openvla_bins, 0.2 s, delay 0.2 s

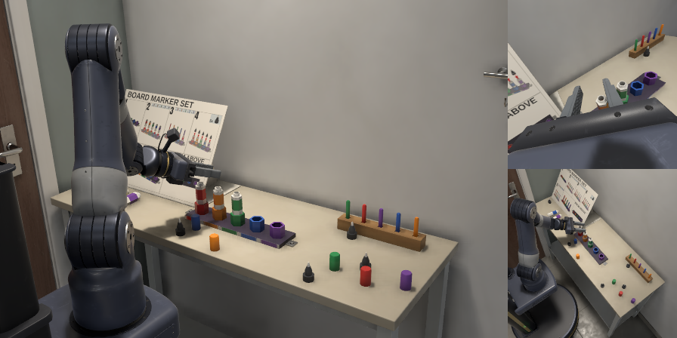R -109 6 1496, 86 14 49, 45 27 -85, 41. Base. Camera 693, -3 -93 -37

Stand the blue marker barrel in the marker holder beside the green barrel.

104 128 145 110 115 148 94 128 128 128
